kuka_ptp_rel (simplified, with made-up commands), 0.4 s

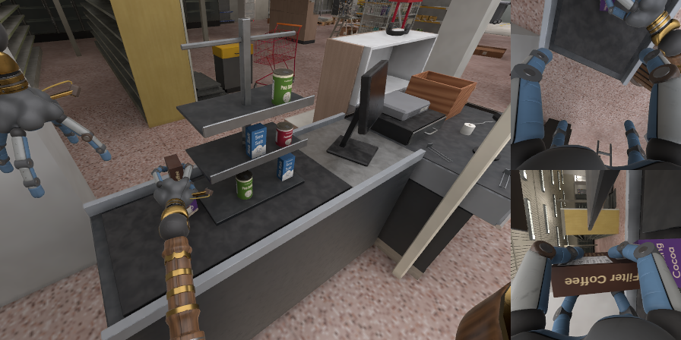R joints 100 -41 -109 92 -44 -21 -131, 859 118 219, 99 4 -12, -11 70 -71, 67, tips 0 -44 177, 44 0 178, -2 42 178, -43 2 177. L joints 57 109 -83 92 109 -96 128, 699 356 442, 0 0 -100, 0 -100 0, 195, tips 0 110 179, 110 0 179, 0 -110 179, -110 0 179. Torso joints 422. Camera 121 -15 799, 76 -18 -63, -23 -97 0

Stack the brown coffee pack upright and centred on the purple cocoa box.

R: GRIP(72.7)
R: SET_thumb({thumb_x 0.0, thumb_y -8.7, thumb_z 2.1})
R: SET_index({index_x 17.8, index_y -5.8, index_z 5.1})
R: SET_middle({middle_x -6.0, middle_y 15.0, middle_z 4.7})
R: SET_ring({ring_x -15.9, ring_y 4.4, ring_z 4.7})
